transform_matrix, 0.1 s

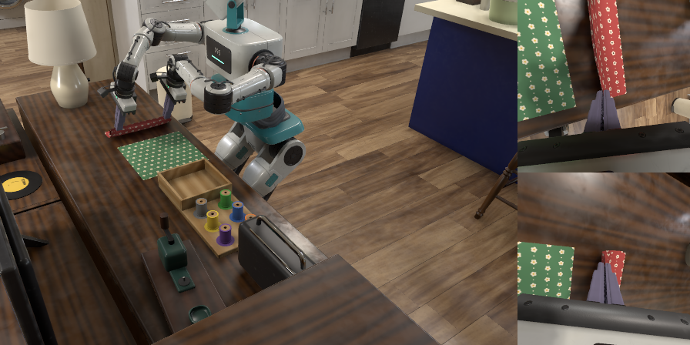R 557 -25 808, 12 -36 -93, 3 -93 37, 2. L 363 -32 807, 12 -37 -92, 4 -93 37, 2. Base. Camera 955 1580 1659, -45 -70 -55, -85 52 3
right matrix: 0.992 0.032 0.119 0.557 0.074 -0.930 -0.360 -0.025 0.099 0.366 -0.925 0.808; gripper: 0.002
left matrix: 0.993 0.039 0.115 0.363 0.079 -0.927 -0.366 -0.032 0.092 0.372 -0.924 0.807; gripper: 0.002
base: 0.000 0.000 0.000

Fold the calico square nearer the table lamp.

right matrix: 0.992 0.032 0.119 0.557 0.074 -0.927 -0.368 -0.025 0.099 0.374 -0.922 0.808; gripper: 0.040
left matrix: 0.993 0.039 0.115 0.363 0.079 -0.927 -0.366 -0.032 0.093 0.373 -0.923 0.807; gripper: 0.042
